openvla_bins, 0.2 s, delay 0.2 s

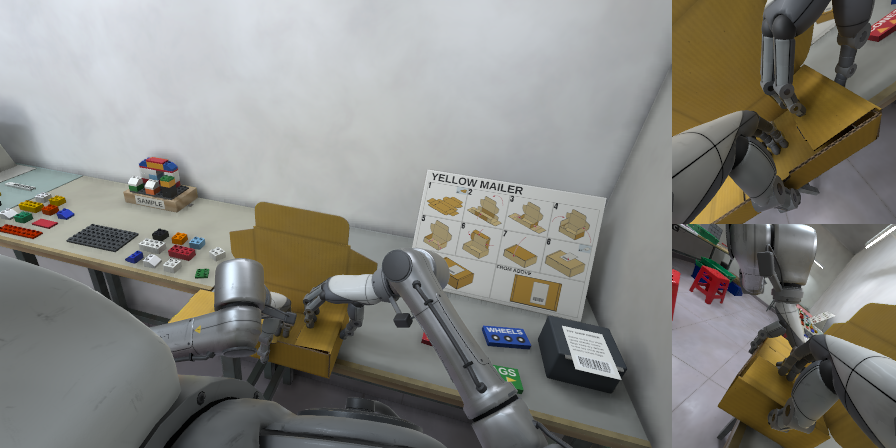R -17 205 773, -31 78 54, -91 -41 7, 51, tips 13 16 134, 25 83 135, 6 84 135, -11 85 131. L -125 244 789, -9 90 42, -26 39 -88, 62, tips 12 -12 134, 25 -91 135, 6 -89 135, -11 -89 131. Base. Camera 1437, 6 -86 -50

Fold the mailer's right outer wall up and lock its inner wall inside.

127 133 131 126 132 122 87 127 122 128 128 123 128 128 123 128 128 124 128 128 128 128 128 128 128 148 128 128 128 128 129 128 128 128 128 128 128 128 128 128 128
